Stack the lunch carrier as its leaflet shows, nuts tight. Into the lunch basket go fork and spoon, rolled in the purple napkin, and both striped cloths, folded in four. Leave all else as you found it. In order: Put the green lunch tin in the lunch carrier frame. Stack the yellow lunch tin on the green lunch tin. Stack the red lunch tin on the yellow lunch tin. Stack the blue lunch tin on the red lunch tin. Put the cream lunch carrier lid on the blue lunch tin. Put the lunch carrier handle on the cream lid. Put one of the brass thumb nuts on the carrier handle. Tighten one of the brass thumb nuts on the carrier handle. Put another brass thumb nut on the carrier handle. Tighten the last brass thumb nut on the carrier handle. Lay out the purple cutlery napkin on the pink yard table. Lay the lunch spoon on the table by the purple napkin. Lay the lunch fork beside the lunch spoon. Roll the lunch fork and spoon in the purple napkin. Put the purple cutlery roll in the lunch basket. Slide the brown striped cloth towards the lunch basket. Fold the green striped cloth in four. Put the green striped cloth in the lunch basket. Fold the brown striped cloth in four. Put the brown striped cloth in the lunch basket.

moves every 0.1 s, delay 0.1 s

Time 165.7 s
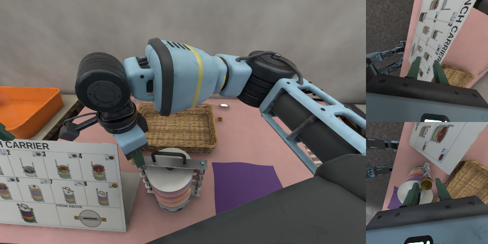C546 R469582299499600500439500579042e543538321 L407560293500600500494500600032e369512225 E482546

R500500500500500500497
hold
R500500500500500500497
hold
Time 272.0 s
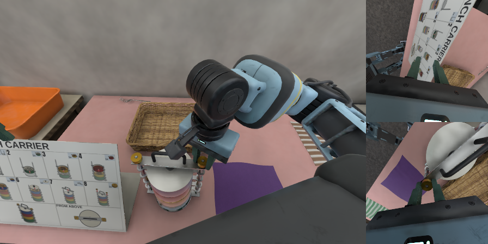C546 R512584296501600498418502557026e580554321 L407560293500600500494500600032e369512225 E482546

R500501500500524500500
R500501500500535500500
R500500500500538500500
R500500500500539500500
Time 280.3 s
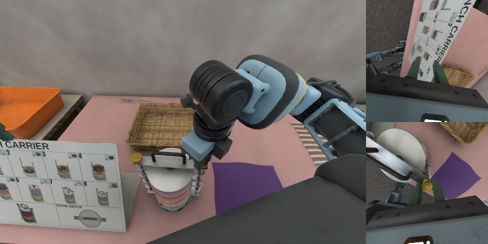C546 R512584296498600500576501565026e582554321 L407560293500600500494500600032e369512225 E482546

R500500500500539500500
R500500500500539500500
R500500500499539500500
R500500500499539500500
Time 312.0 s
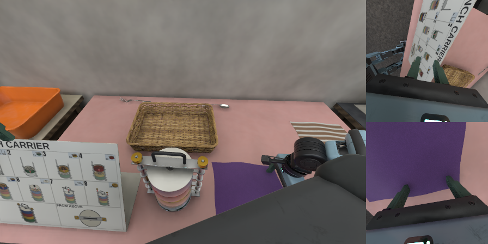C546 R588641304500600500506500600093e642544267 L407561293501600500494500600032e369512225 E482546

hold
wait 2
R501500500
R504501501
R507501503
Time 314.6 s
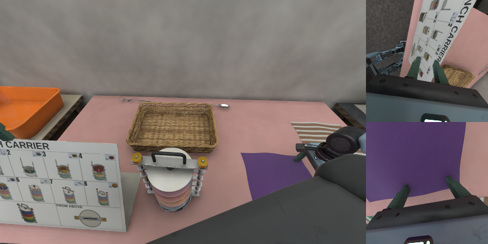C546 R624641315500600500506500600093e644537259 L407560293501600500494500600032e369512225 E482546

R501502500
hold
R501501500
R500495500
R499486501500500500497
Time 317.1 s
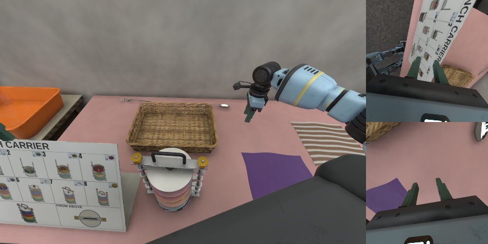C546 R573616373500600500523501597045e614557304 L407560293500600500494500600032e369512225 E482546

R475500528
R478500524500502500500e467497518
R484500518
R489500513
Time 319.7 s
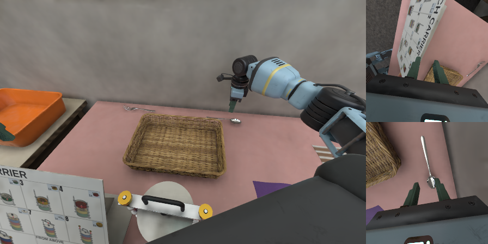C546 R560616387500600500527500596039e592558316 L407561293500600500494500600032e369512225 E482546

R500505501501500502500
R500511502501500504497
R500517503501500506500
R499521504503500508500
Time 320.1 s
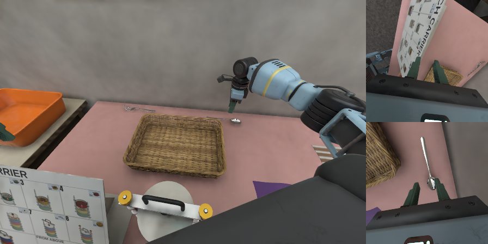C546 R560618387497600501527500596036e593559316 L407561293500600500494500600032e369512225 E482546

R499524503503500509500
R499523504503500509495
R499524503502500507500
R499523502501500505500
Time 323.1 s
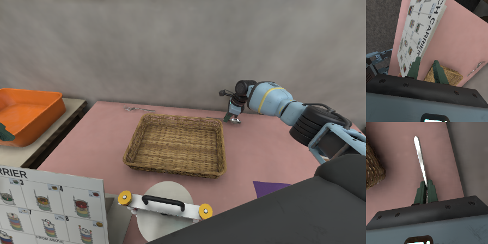C546 R559640390480598505527500596006e590570314 L407561293500600500494500600032e369512225 E482546

hold
hold
R500500500500500500504
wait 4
R500492499 L501501503
R500483498 L502501507500501500500
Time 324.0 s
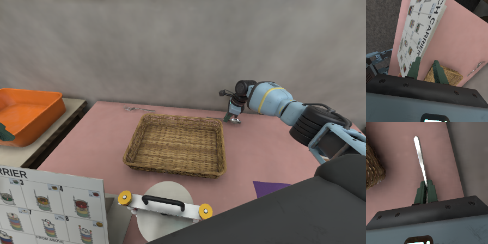C546 R559640390480598505527500596006e590570314 L407561293500600500494500600032e369512225 E482546

R500474497 L502501511500502500500
R499468495e516485498 L503501514500502500500
R497464491e519483497 L504502516500502500500
R495463486e520485494 L504502517500502500500
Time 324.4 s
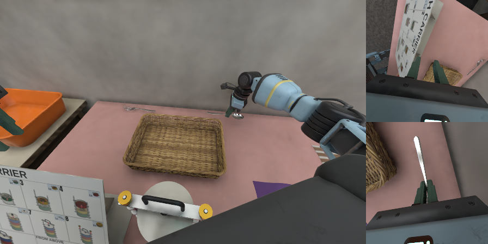C546 R559627388480598506527500596006e596566313 L408561298501600500496500600032e370511229 E482546

R493465482 L504502517500502500500
R491466479 L504502517501502500500
R489469477 L503503517500502500500
R487472475500499500500 L503502517500503500500
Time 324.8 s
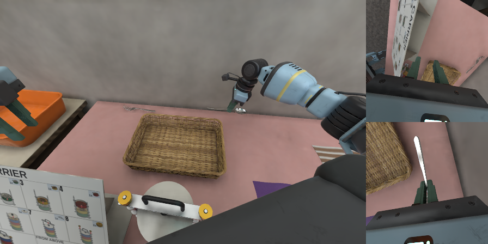C546 R555612380480598506528500596006e604560310 L410562306501600500499500600032e374511236 E482546

R483479472500495500500 L504502517
R480486470499492500500 L504502517501502501500
R477491468499491500500 L504502517501503501500
R475494467500491500500 L504502517500503500500
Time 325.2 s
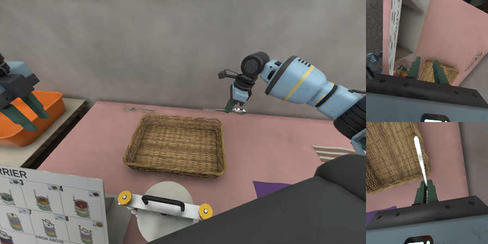C546 R547604368480598504520500598006e609557308 L411563313500600500503500600032e377511242 E482546

R475495467500491500500e502497499 L503502517500502500500
R475495467500491500500 L503502517500502500500
R475494467500491501500 L504503518500502500500
R475495467499491501500 L504503518500502500500
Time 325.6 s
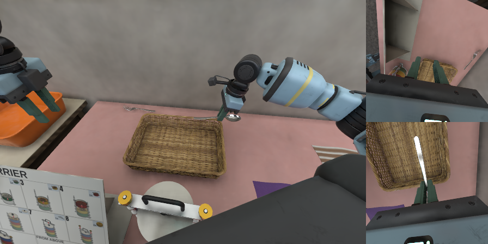C546 R536602353479598502506499600006e610557307 L413564321500600500507500600032e381512249 E482546

R476494467499491500500 L504502517500502500500
R476495467499491500500 L504502516500502500500e512499512
R478495471500492500500 L503502515501502500500
R482496476500493500500 L502501513501502500500
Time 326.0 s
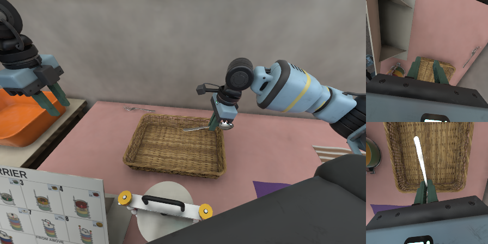C546 R525599339479598499493500600006e607558309 L415565328500600500510500600032e387512255 E482546

R486497482500495500500 L502501510
R490498487500497500500 L502501507500501501500
R495499493499498500500
L500500501500500500500
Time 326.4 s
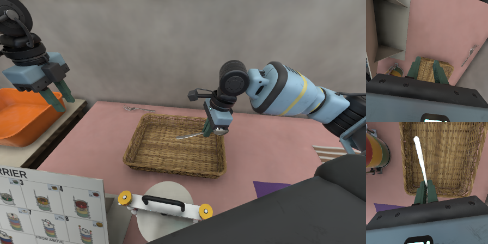C546 R519598331479598498486499599006e604558311 L416566332500600500512500599032e390513259 E482546

hold
hold
hold
B500501494
B500504484
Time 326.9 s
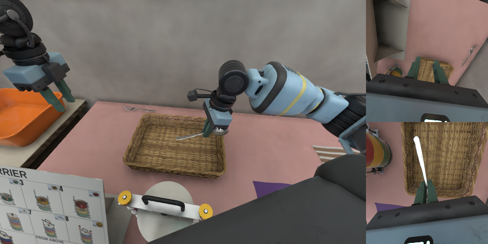C546 R519598331479598497486500599006e604558311 L416566332500600500512500599032e390513259 E482546

B500507473
B500509463
B500511453
B500513445
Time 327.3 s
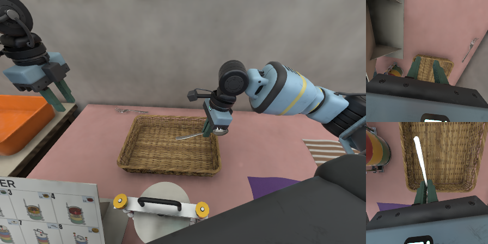C546 R519598331479598497486500599006e604558311 L416566332500600500512500599032e390513259 E482546

B500514437
B500515431
B500517427
B500518424
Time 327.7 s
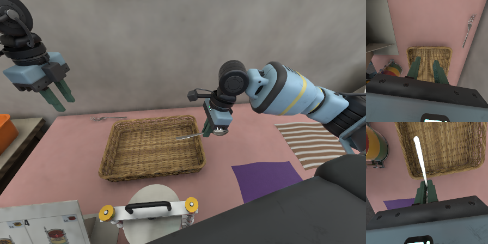C546 R519598331479598497486500599006e604558311 L416565332500600500512500599032e390513259 E482546

B501518422
B501518422
R500500500 B501518424
B500517427
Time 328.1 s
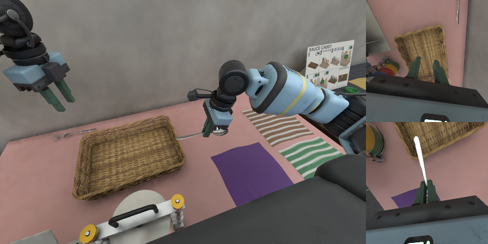C546 R519598331479598497486500599006e604558311 L416565332500600500512500599032e390513259 E482546

B500515433
B500514439
B500512447
B500510455
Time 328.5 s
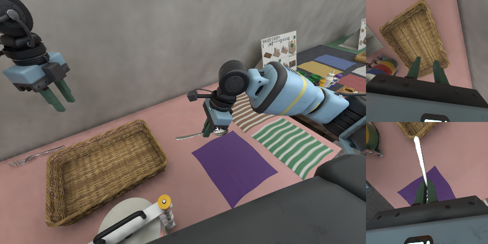C546 R519598331479598497486500599006e604558311 L416565333500600500512500599032e390513259 E482546

B500508466
B500506476
B500503487
hold
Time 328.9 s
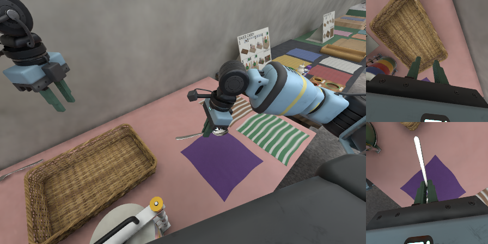C546 R519598331479598497486500599006e604558311 L416566332500600500512500599032e390513259 E482546

hold
hold
hold
L493502497500498500500
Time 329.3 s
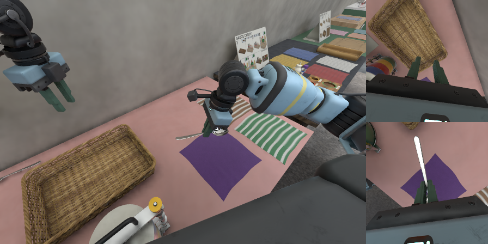C546 R519598331479598497486500599006e604558311 L416565332500600500512500599032e390513259 E482546

L485505494501496500500
L476508491502494501500
L470510489502492501500
L466512488502490501500
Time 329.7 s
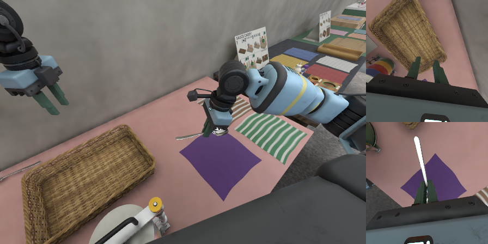C546 R519598331479598497486500599006e604558311 L410567330499600501506499600032e386514255 E482546

L464513487502490501500
L463513486502490501500
L463512486502490501500e484504477
L464512486502490501500
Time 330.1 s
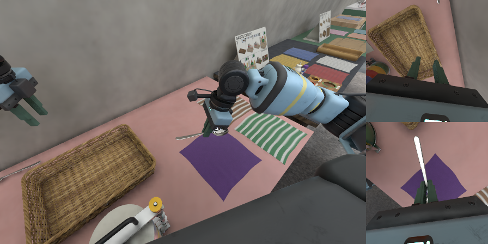C546 R519598331479598497486500599006e604558311 L394573325498600504491495599032e377517247 E482546

L464512486503490501500
L463513486503490501500
L463513486502490501500
L463513486502490501500
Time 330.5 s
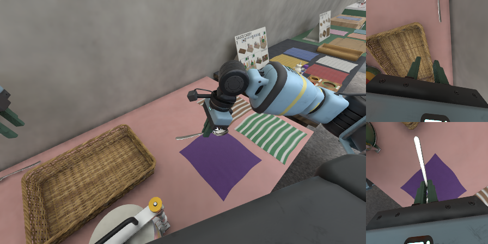C546 R519598331479598497486500599006e604558311 L378578319495600508476491597032e371520237 E482546

L463513487502490502500
L464514488502490502500e493505486
L466517489502490501500
L469522491503491500500
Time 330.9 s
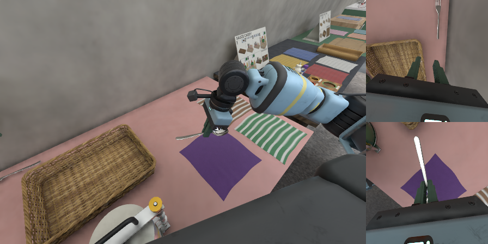C546 R519598331479598497486500599006e604558311 L361585313492599510462488592032e366524230 E482546

L472528493502492500500
L473530495502492501500
L474532496502492501500
L475533496502492500500
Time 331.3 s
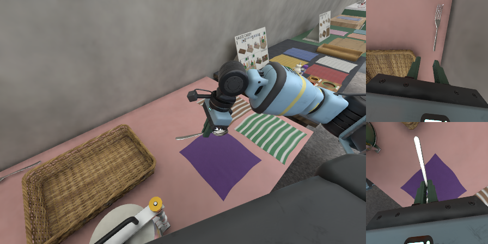C546 R519598331479598497486500599006e604558311 L348596310490599512450485585032e364530227 E482546

L476532496502492500500
L479528497502493500500
L482523497502494500500
L486517498502495501500
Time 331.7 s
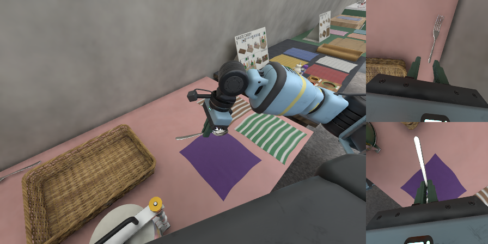C546 R519598331479598497486500599006e604558311 L338610308489598513440483578032e364537228 E482546

L490512498501497501500
L495506499
L499502500
hold
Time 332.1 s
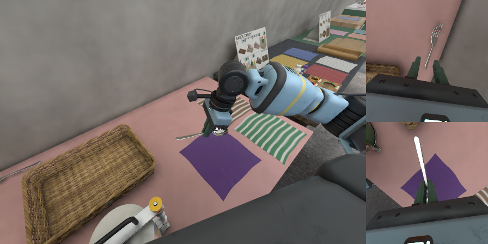C546 R519598331479598497486500599006e604558311 L333616307488598514436481575032e364540229 E482546

L500500500
L500501500
L498505501
L497509502500500500497
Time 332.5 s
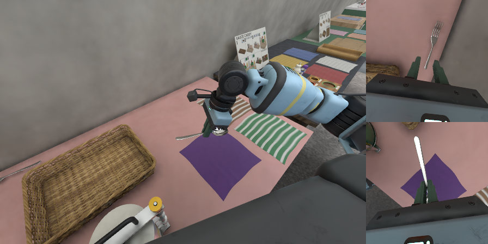C546 R519598331479598497486500599006e604558311 L333616308487598514437481575032e364540229 E482546

L495515504
L494520505
L493523506
L492522506500499500496
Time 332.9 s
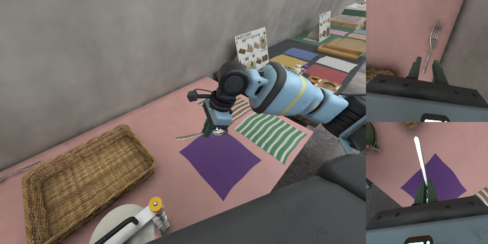C546 R519598331479598497486500599006e604558311 L331623309488598514436481575029e365543233 E482546

L493522506
L493521506
L495516504
L497510502
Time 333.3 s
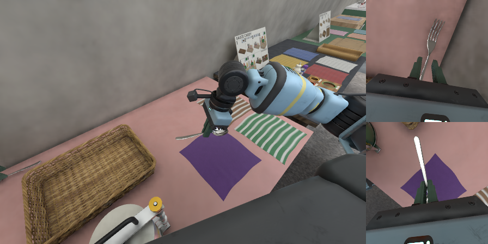C546 R519598331479598497486500599006e604558311 L328633312488598514436481574025e369551240 E482546

L498504501
hold
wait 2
L500502500
L499504501
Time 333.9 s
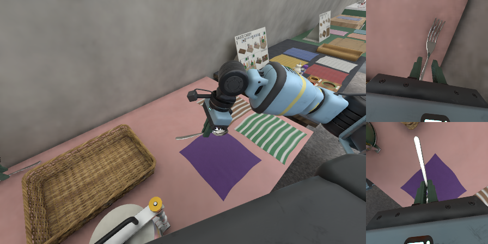C546 R519598331479598497486500599006e604558311 L327635312488598514436481574025e370553242 E482546

L499505501
L499505501
L499506501
L499506501
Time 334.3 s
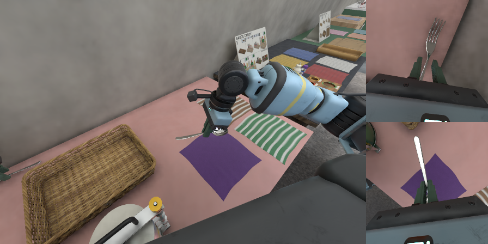C546 R519598331479598497486500599006e604558311 L327637313488598514436481574025e371555243 E482546

L499505501
L499505501
L499506501
L499504501
